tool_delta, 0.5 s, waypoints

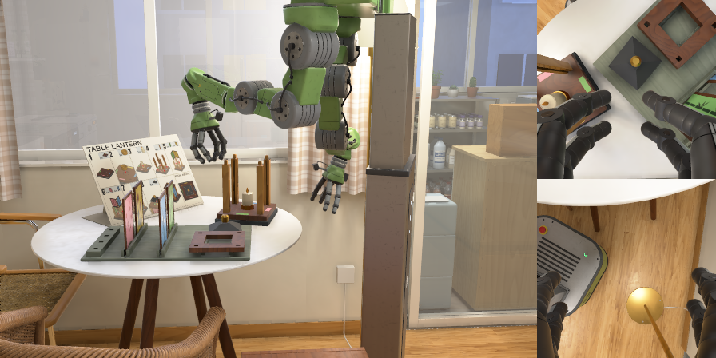R 202 528 2017, -34 94 -8, -23 0 97, 126, tips 18 -74 147, 18 74 147, -18 74 147, -18 -74 147. L -187 318 1817, 20 96 -17, -70 2 -72, 30, tips 18 23 147, 18 -23 147, -18 -23 147, -18 24 147. Base. Camera 1295, 0 21 98, 100 0 0

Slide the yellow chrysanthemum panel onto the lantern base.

R500500500m500500500r500500500 L422665500488478568501t500500500i500499500m500500500r500500500 B500500500
